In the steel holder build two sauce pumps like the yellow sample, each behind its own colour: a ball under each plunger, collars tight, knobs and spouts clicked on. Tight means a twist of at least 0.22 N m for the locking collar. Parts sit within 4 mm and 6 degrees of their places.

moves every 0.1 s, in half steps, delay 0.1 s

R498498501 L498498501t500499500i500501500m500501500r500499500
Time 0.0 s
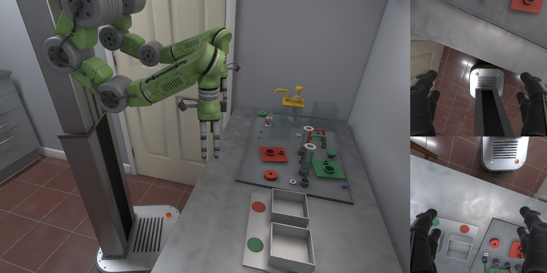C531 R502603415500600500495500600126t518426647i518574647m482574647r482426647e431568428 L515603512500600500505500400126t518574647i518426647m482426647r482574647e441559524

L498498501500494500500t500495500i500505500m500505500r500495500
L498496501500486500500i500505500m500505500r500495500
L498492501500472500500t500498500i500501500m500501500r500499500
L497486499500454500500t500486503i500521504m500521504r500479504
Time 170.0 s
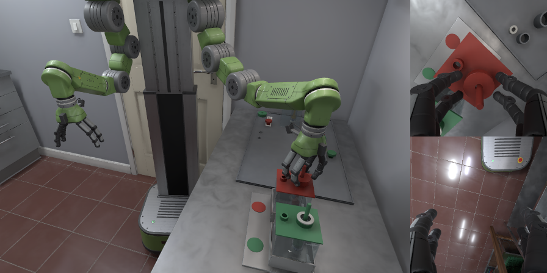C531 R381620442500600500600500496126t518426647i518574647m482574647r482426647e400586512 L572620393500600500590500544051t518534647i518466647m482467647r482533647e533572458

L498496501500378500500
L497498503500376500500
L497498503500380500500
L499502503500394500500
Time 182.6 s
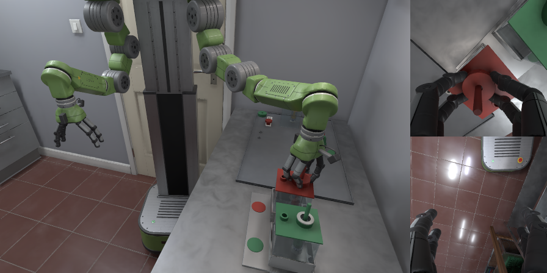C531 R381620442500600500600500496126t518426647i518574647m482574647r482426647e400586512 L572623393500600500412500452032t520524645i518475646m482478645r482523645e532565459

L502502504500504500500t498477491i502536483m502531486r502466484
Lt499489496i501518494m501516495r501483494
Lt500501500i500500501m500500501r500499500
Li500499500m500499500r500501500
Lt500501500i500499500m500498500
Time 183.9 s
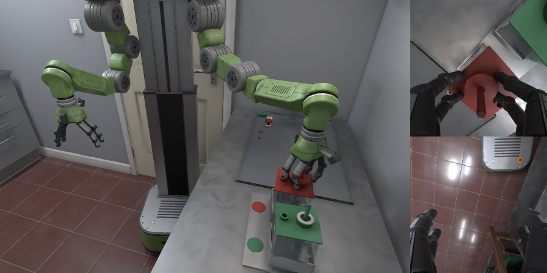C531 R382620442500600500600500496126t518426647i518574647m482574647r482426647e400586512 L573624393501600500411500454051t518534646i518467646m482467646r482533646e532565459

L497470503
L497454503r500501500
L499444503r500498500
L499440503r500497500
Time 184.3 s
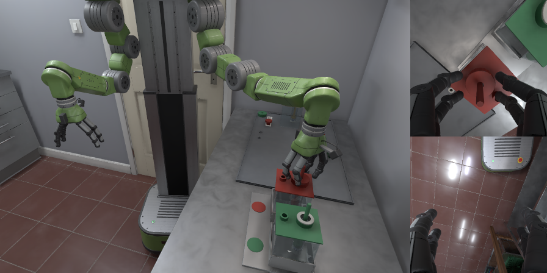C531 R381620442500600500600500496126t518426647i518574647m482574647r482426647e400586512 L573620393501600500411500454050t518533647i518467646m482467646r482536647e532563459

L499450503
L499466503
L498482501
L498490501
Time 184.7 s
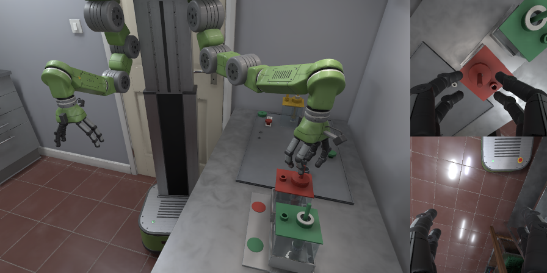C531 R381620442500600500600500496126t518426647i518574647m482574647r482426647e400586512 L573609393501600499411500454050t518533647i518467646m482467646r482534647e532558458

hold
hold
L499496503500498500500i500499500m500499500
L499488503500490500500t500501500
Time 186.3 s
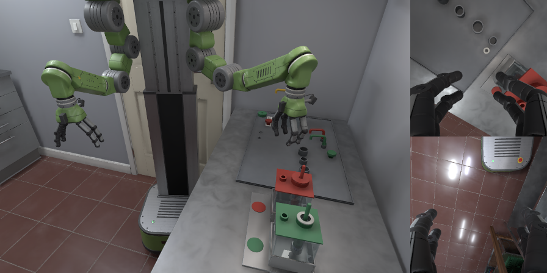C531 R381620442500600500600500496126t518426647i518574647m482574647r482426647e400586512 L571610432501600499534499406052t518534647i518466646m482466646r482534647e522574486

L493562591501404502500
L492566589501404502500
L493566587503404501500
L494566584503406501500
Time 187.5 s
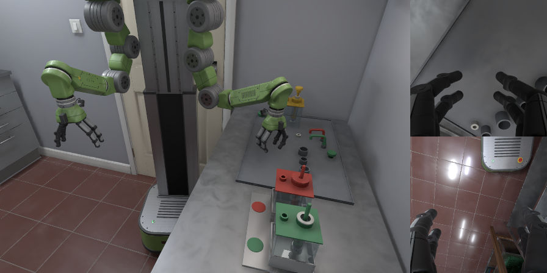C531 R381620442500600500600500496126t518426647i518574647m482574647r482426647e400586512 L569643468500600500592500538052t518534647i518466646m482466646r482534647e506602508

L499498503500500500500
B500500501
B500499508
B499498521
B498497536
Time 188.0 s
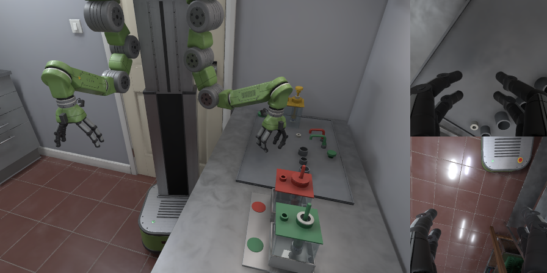C531 R382620442500600500600500497126t518426647i518574647m482574647r482426647e400586511 L569643469500600500592500539052t518534647i518466646m482466646r482534647e506602508

B497495550
B497494562
B496493570
B496493575
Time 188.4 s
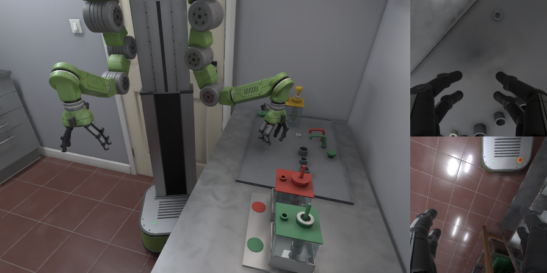C531 R393620435500600500599500510126t518426647i518574647m482574647r482426647e402586506 L575643486500600500586500551052t518534647i518466646m482466646r482534647e507602516

B496493577
B496493575
B496494570
B497494561
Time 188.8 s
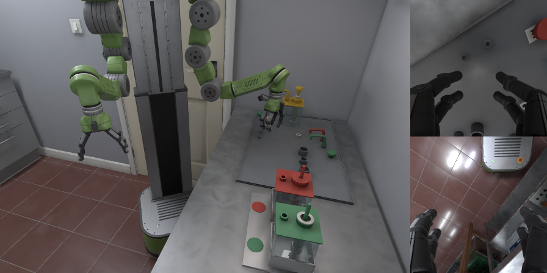C531 R412620426500600500595500531126t518426647i518574647m482574647r482426647e406586497 L579643516500600500573500568052t518534647i518466646m482466646r482534647e507602531

B498495549
B498496536
B499498520
hold
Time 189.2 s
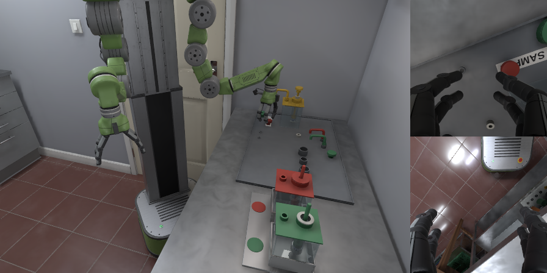C531 R427620423500600500589500545126t518426647i518574647m482574647r482426647e410586492 L578643536500600500562500578052t518534647i518466646m482466646r482534647e504602540

hold
hold
hold
hold
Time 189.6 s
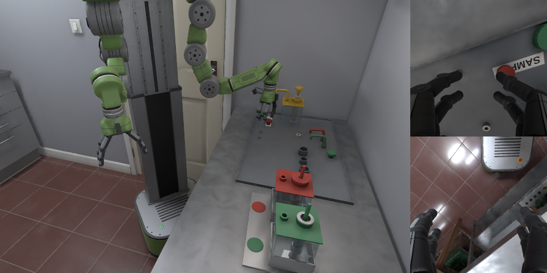C531 R428620422500600500589500546126t518426647i518574647m482574647r482426647e410586492 L578643537500600500561500579052t518534647i518466646m482466646r482534647e504602541

L491494510500498500500
L484488523500494500500
L475480542500488500500
L471474563500482500500
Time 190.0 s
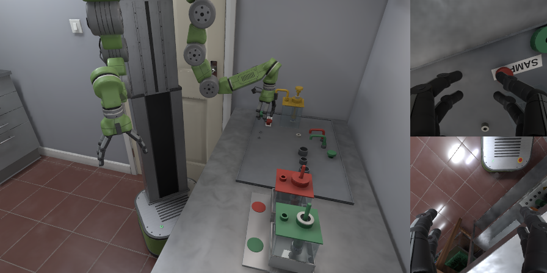C531 R428620422500600500589500546126t518426647i518574647m482574647r482426647e410586492 L577642539500600500560500580052t518534647i518466646m482466646r482534647e503602541

L473474587500474500500
L482480607500466500500
L505496614500464500500
L529512610503464501500
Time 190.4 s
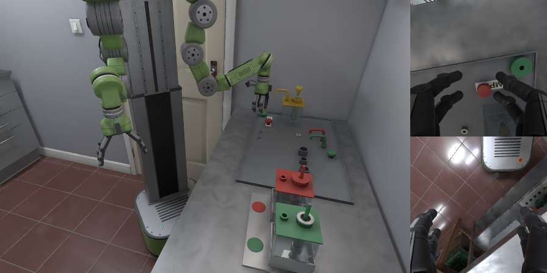C531 R428620422500600500589500546126t518426647i518574647m482574647r482426647e410586492 L572637556500600499545501589052t518534647i518466646m482466646r482534647e501600542

L543524590503470501500
L544526568503478501500
L536522545502484499500
L526514528502490499500
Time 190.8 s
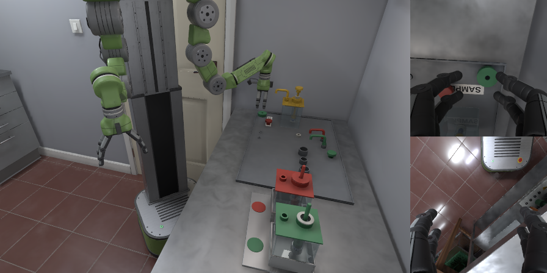C531 R428620422500600500589500546126t518426647i518574647m482574647r482426647e410586492 L578641573500600499527501596052t518534647i518466646m482466646r482534647e511600547

L512506512
hold
hold
hold
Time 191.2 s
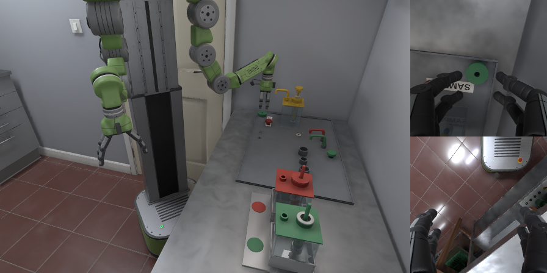C531 R428620422500600500589500546126t518426647i518574647m482574647r482426647e410586492 L583643578499600500521500598052t518534647i518466646m482466646r482534647e515600549

hold
L500500500
hold
hold
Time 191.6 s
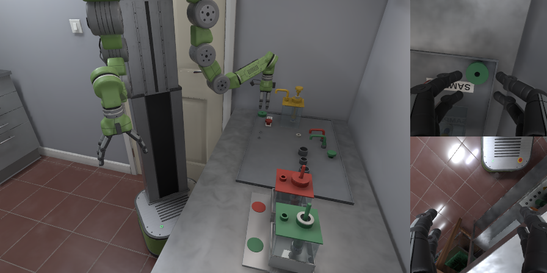C531 R428620422500600500589500546126t518426647i518574647m482574647r482426647e410586492 L583644578500600500521500598052t518534647i518466646m482466646r482534647e515600549

hold
L497512499
L497526499499498498500
L497546499
L497556499
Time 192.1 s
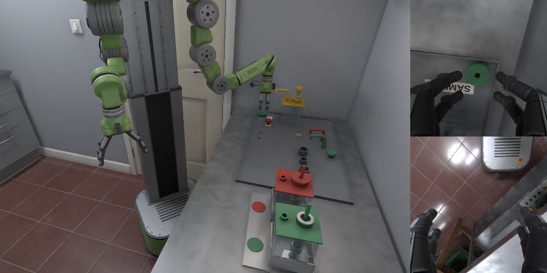C531 R428620422500600500589500546126t518426647i518574647m482574647r482426647e410586492 L583646578500600500521500598052t518534647i518466646m482466646r482534647e514601548

L497552499
L497536499
L497518499
hold
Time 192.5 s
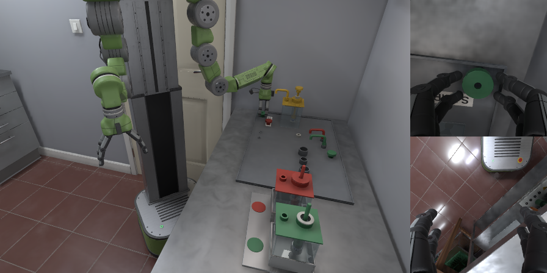C531 R428620422500600500589500546126t518426647i518574647m482574647r482426647e410586492 L583656577500600500520500598052t518534647i518466646m482466646r482534647e513602548

Lr500501500
hold
Lt500497500i500502500m500502500r500497500
Lt500492500i500508500m500508500r500491500
Lt500488500i500511500m500512500r500488500
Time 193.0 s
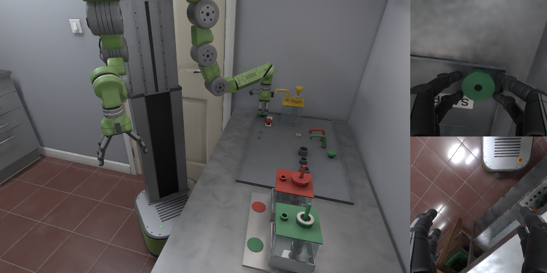C531 R428620422500600500589500546126t518426647i518574647m482574647r482426647e410586492 L583657577500600500520500598051t518534647i518467646m482467646r482533647e512603548

Lt500488500i500511500m500512500r500488500
Lt500501500i500499500m500505500r500498500
Lt500490497i500515496m500514496r500485495
Lt500479492i500530488m500528488r500471487
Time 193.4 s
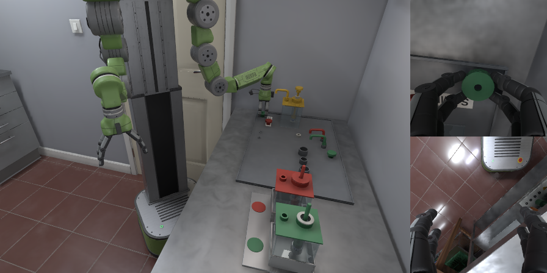C531 R428620422500600500589500546126t518426647i518574647m482574647r482426647e410586492 L583657577500600500520500598038t519526647i518472647m482475647r482525648e512603548

Lt500477491i500532487m500530487r500468486
Lt500480492i500529488m500527488r500472488
Lm500527489
Lt499481493
L498490501
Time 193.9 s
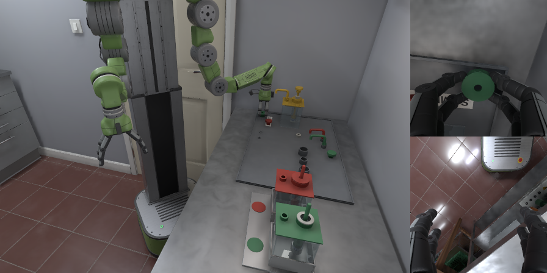C531 R428620422500600500589500546126t518426647i518574647m482574647r482426647e410586492 L583657577500600500520500598034t519523646i518474646m482477646r482523646e512603548

L497476499500496500500
L489452490500474500500
L476434476500450500500
L454428451500428500500t499480492i500531487m500528488r500471487
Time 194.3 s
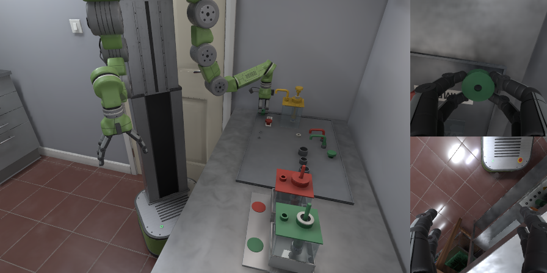C531 R428620422500600500589500546126t518426647i518574647m482574647r482426647e410586492 L582652577500600500514500599034t519523646i518474646m482477646r482523646e512602547

L432430427498414501500t499477491i500535485m500532486r500467485
L424432413498408501500t499475489i500538482m500535483r500464482
L430432411498406501500t499473488i500540481m500537482r500463481
L454432417498404501500
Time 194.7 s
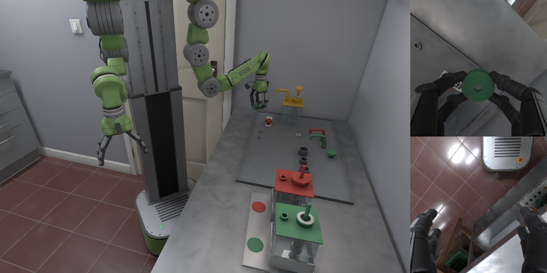C531 R428620422500600500589500546126t518426647i518574647m482574647r482426647e410586492 L571638564501600500459500591033t519523646i518474646m482477646r482522646e501602542

L483430429498402501500m500537481
L520430441498400501500
L552430450498402501500
L584432462498404501500
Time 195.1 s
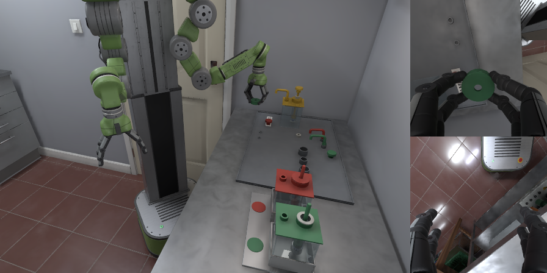C531 R428620422500600500589500546126t518426647i518574647m482574647r482426647e410586492 L566624549501600501410500543033t520523646i518474646m482477646r482522646e495590541

L603434471497408499500
L604438478499416498500
L592446481499430498500
L567460488499450498500
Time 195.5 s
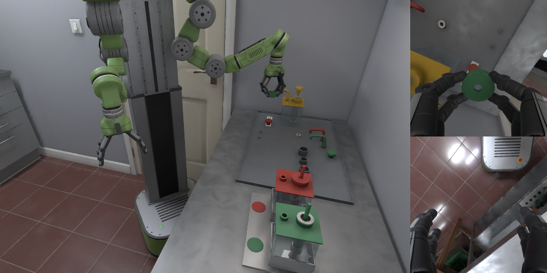C531 R428620422500600500589500546126t518426647i518574647m482574647r482426647e410586492 L582612542499600501401499487033t520523646i518474646m482477646r482522646e513576541

L541472493498468496500
L517484499498484496500
Lt498476489i501537483m501533484r501467484
Lt498482493i501530489m501526490r501474490
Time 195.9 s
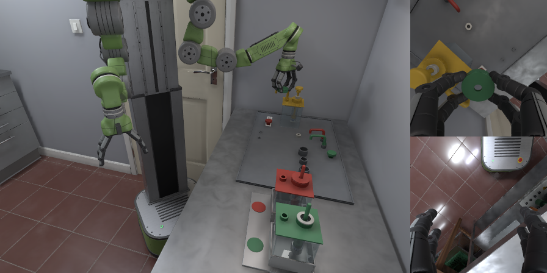C531 R428620422500600500589500546126t518426647i518574647m482574647r482426647e410586492 L595605539499600500411500455033t520523646i518474646m482477646r482522646e523570540

L498500501i501530488m501526489r501474490
Li501530488m501526489r501474489
Li501530488m501526489r501473489
Li501530488m501526489r501473489
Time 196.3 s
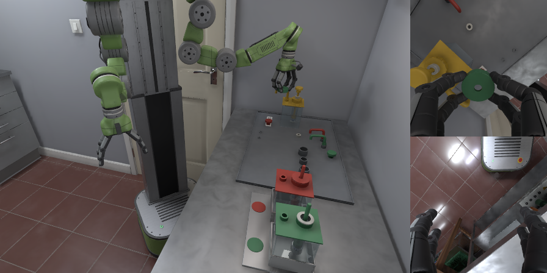C531 R428620422500600500589500546126t518426647i518574647m482574647r482426647e410586492 L595605539500600500411500455034t519524646i518474646m482477646r482522646e523570540

Li501530488m501526489r501473489
Li501530488m501526489r501473489
L497496503i501530488m501526489r501473489
Li501530488m501526489r501474489
Li501530488m501526489r501474489
Li501530488m501526489r501474489
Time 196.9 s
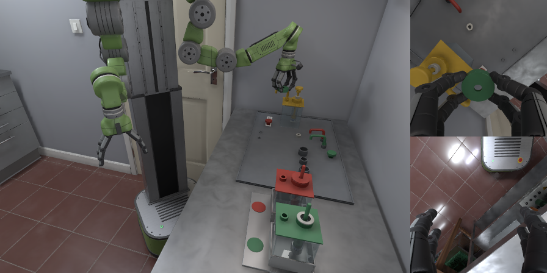C531 R428620422500600500589500546126t518426647i518574647m482574647r482426647e410586492 L595605539500600500411500455034t519524646i518474646m482477646r482522646e523570541

Li501530488m501526489r501473489
Li501530488m501526489r501474489 B502499495
Li501530488m502526489r502474489 B508494482
Li502530488m502526489r502474489 B515488464
L495498494502500499500i502530488m502526489r502474489 B522483447
Li502530488m502526489r502474489 B525481438
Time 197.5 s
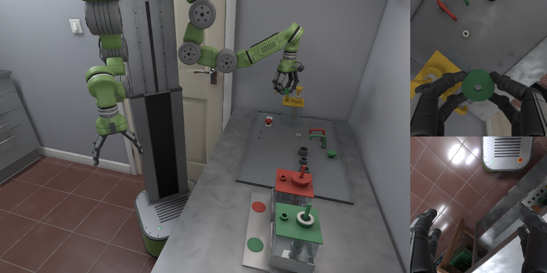C531 R422619421500600499591501542126t518426647i518574647m482574647r482426647e407586490 L595605530500600499409499460034t519524646i518474646m482477646r482522646e523570533

Li502530488m502527489r502474489 B526480437
Li502530488m502527489r502474489 B523482444
L501498506i502530488m502526489r502474489 B518486458
Li502530488m502526489r502474489 B509493476
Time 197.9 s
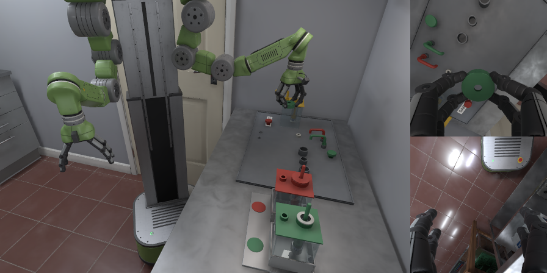C531 R402621412500600500596500527126t518426647i518574647m482574647r482426647e397586484 L589605493500600501403500474034t519524646i518474646m482477646r482522646e518570507

Li502530488m502527489r502474489 B505497487
Li502530488m502527489r502474489 B510499481
Li502530488m502527489r502474490 B520498463
Li502530488m502527489r502474490 B529496446
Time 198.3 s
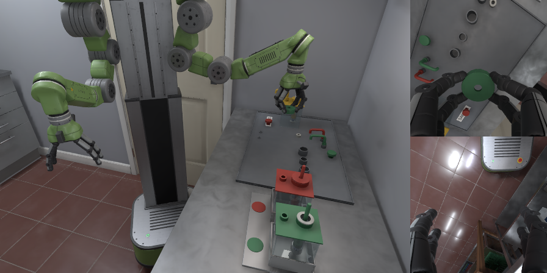C531 R391620412500600500598500519126t518426647i518574647m482574647r482426647e394586483 L584604478500600500402500482034t519524646i518474646m482477646r482522646e516570498

Li502530488m502527489r502474490 B534495437
Li502530488m502527489r502474489 B535495438
Li502530488m502527489r502474489 B531495446
Li502530488m502527489r502474490 B522496461
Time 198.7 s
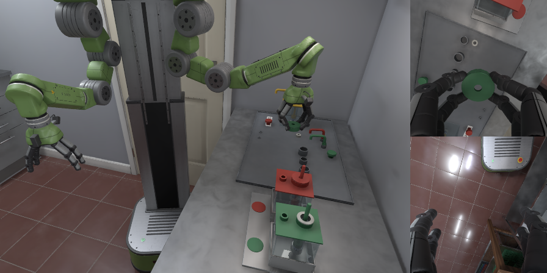C531 R376621406500600500600500503126t518426647i518574647m482574647r482426647e390586477 L577605439500600501400500499034t519524646i518474646m482477646r482522646e513570472

Li502530488m502527489r502474490 B510498480
Li502530488m502527489r502474490
Li502530488m502527489r502474490
Li502530488m502527489r502474490
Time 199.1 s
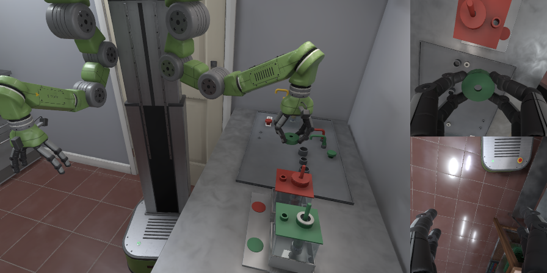C531 R367620406500600500600500496126t518426647i518574647m482574647r482426647e387585476 L570605424501600501400501506034t519524646i518474646m482477646r482522646e509570461

Li502530488m502527489r502474490
Li502530488m502527489r502474490
Li502530488m502527489r502474490
Li502530488m502527489r502474490
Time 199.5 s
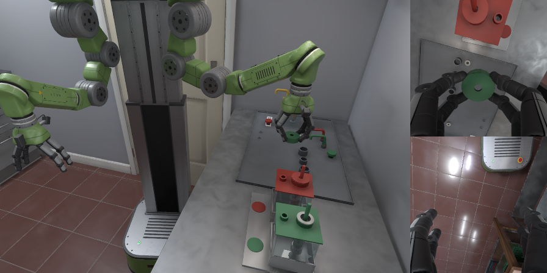C531 R368620407500600500600500496126t518426647i518574647m482574647r482426647e387586475 L571605425500600500400500506034t519524646i518474646m482477646r482523646e509570461

Li502530488m502527489r502474490
Li502530488m502527489r502474490
Li502530488m502527489r502474490
L498498496i502530488m502527489r502474490
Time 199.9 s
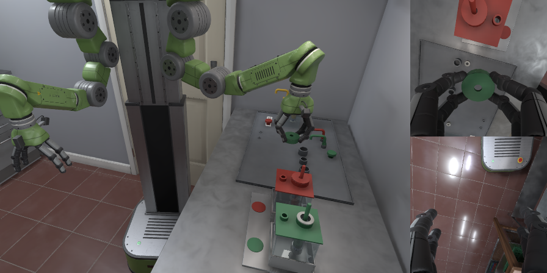C531 R368620406500600500600500496126t518426647i518574647m482574647r482426647e387586475 L571605425500600500400500506034t519524646i518474646m482477646r482523646e509570461

L496496482500502500500i502530488m502527489r502474490
L497494464500506500500i502530488m502527489r502474490
L496492438500512500500i502530488m502527489r502474490e516486471
L497488414500516500500i502530488m502527489r502474490e522480457
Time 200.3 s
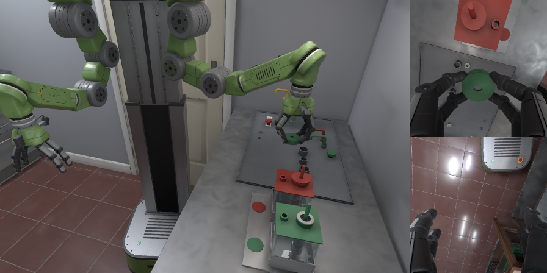C531 R368620406500600500600500496126t518426647i518574647m482574647r482426647e387586475 L571604421500600501400500508034t519524646i518474646m482477646r482523646e510570460

L494484393500518500500t499480492i502532486m502528487r502472488e526474445
L492484379497520499500t499477491i502535484m502532485r502468486e530476434
L491482372497522499500t499475489i502539481m502535482r502465483e532476424
L491482372497524499500t499473488i502540480m502537481r502463482e531476418
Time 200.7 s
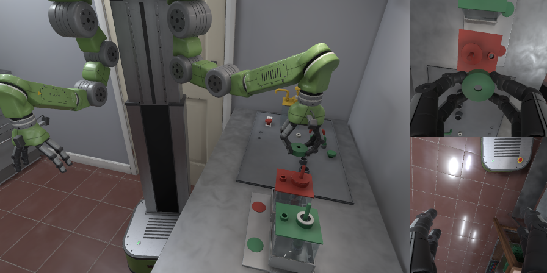C531 R368620406500600500600500496126t518426647i518574647m482574647r482426647e387585475 L569602400500600501402500520034t519524646i518474646m482477646r482522646e516564448

L493480372497524499500i502540480m502537481r502463482
L493488381497522499500i502540480m502536481r502463482
L493504400497520499500i502540480m502536481r502464482
L494520428497518499500i502540480m502536481r502464482
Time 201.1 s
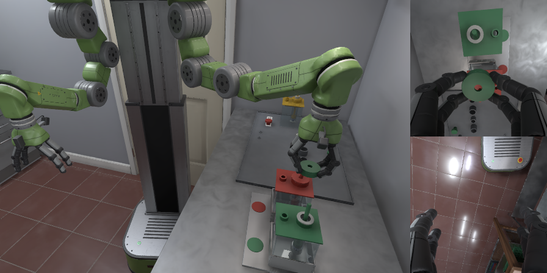C531 R368620406500600500600500496126t518426647i518574647m482574647r482426647e387586475 L568599374500600502407499536033t519523646i518474646m482477646r482522646e522559431

L496528462497514499500i502540480m502536481r502464482
L499524487496508500500i502540480m502536481r502464482
L498512501t498475489i502538481m502534483r502465483
Lt498481493i502530488m502526489r502474490
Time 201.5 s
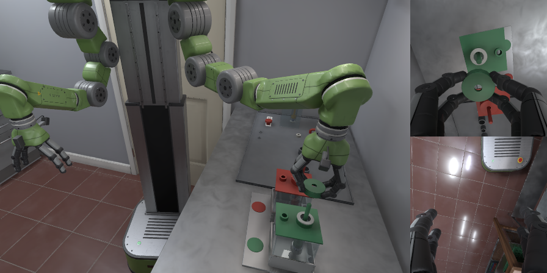C531 R368620406500600500600500496126t518426647i518574647m482574647r482426647e387586476 L567605363500600501411499545033t519523646i518474646m482477646r482522646e523560424

Li502529488m502526489r503474490
Li502529488m503526489r503474490
Lt499481493i503529488m503526489r503474489
Li503529488m503526489r503474489
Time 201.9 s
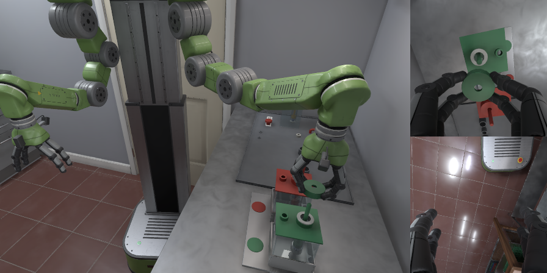C531 R368620406500600500600500496126t518426647i518574647m482574647r482426647e387586475 L567605363500600500411500545034t519524646i518474646m482477646r482523646e523561424

L495498498i503529488m503526489r503474489
L491498491i503529488m503526489r503474489
L486500478i503529488m503526489r503474489
L481500467501500497500i503529488m503526489r503474489
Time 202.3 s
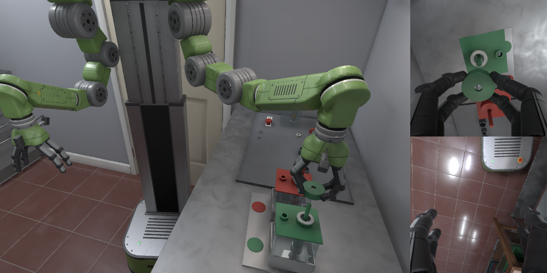C531 R368620406500600500600500496126t518426647i518574647m482574647r482426647e387586476 L567605363500600500411500545034t519524646i518474646m482477646r482523646e523561424

L482502469i503529488m503526489r503474489
L486502478i503529488m503526489r503474489
L492506493i503529488m503526489r503474489
L496512500i503529488m503526489r503474489
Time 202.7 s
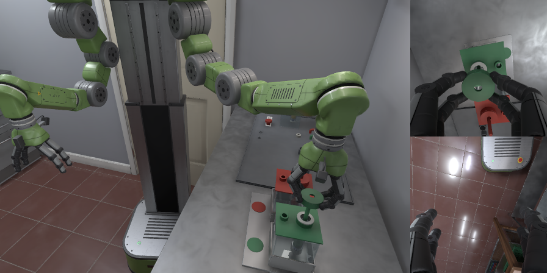C531 R368620406500600500600500496126t518426647i518574647m482574647r482426647e387586475 L563606356501600501411500545034t519524646i518474646m482477646r482523646e522560419

L497514503i503529488m503526489r503474489
L499514503i503529488m503526489r503474489
L499514503i503529488m503526489r503474489
L499516503i503529488m503526489r503474489
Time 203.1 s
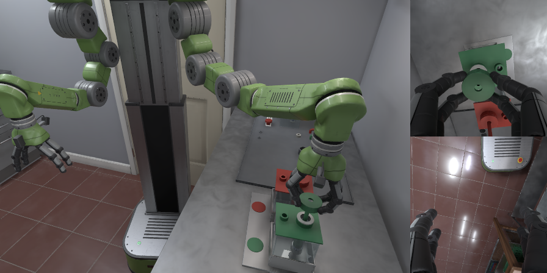C531 R368620406500600500600500496126t518426647i518574647m482574647r482426647e387586476 L563609356501600501411500545034t519524646i518474646m482477646r482523646e522561419

L497516503i503529488m503526489r503474489
L497514503i503529488m503526489r503474489
L496508502i503529488m503526489r503474489
Li503529488m503526489r503474489
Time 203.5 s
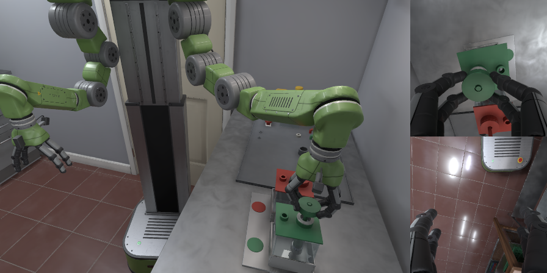C531 R368620406500600500600500496126t518426647i518574647m482574647r482426647e387586476 L563613356501600501411500545034t519524646i518474646m482477646r482523646e522563420

L499498503i503529488m503526489r503474489
L499498503i503529488m503526489r503474489
Li503529488m503526489r503474489
L499504503i503529488m503526489r503474489
L499512503i503529488m503526489r503474489
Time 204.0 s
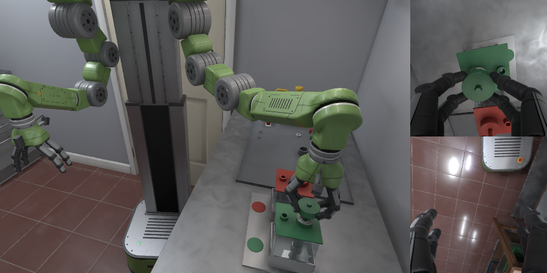C531 R368620406500600500600500496126t518426647i518574647m482574647r482426647e387586476 L563613356501600500411501545034t519524646i518474646m482477646r482523646e522564420

L499524503i503529488m503526489r503474489
L497534503i503529488m503526489r503474489
L497532503i503529488m503526489r503474489
L499522503500502500500i503529488m503526489r503474489
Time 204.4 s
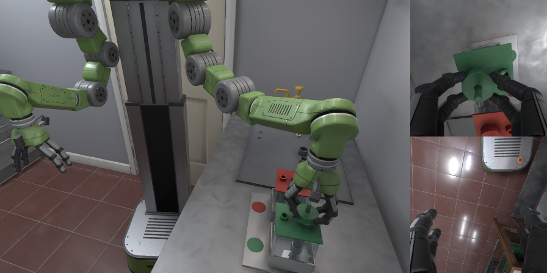C531 R368620406500600500600500496126t518426647i518574647m482574647r482426647e387586476 L563619356501600501411500545034t519524646i518474646m482477646r482523646e521566420

L498510501499526498500i503529488m503526490r503474490
L499502503499556498500i503529488m503526489r503473489e499492503
L497504503500588500500t499478491i503533486m503529487r503469487
L499504503500608500500t499475489i503536483m503533484r503466484
